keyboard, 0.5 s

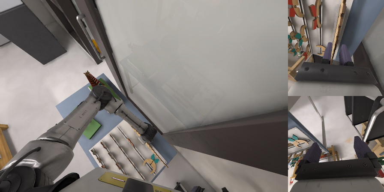R 317 736 -322, -14 95 -28, 60 -14 -79, 94. L 2 782 -5, -14 98 -13, 71 20 67, 24. Camera 941, 0 93 37, 100 0 0

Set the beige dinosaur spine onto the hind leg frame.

R> f2 L> d1
